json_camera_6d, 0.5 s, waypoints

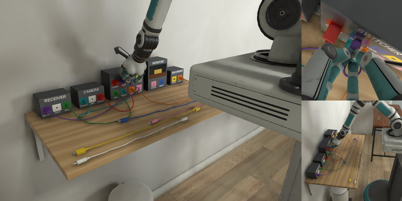R -108 -96 1061, -38 54 75, 91 8 40, 4, tips 0 -8 144, 1 1 145, 6 10 146, -5 11 147, -8 -3 148. Base. Camera 1336, 1 -93 -38
{"arm": {"position": [-0.108, -0.096, 1.061], "rotation": [-0.157, -0.839, 0.521, 0.911, 0.082, 0.405], "gripper": 0.004, "thumb": [0.000, -0.008, 0.144], "index": [0.001, 0.001, 0.145], "middle": [0.006, 0.010, 0.146], "ring": [-0.005, 0.011, 0.147], "little": [-0.008, -0.003, 0.148]}, "base": [0.000, 0.000, 0.000]}

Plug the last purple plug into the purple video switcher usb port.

{"arm": {"position": [-0.115, -0.101, 1.070], "rotation": [-0.150, -0.846, 0.511, 0.910, 0.085, 0.407], "gripper": 0.050, "thumb": [0.000, 0.024, 0.114], "index": [-0.040, 0.013, 0.090], "middle": [-0.022, -0.029, 0.093], "ring": [0.021, -0.030, 0.092], "little": [0.040, 0.013, 0.087]}, "base": [0.001, 0.000, 0.000]}
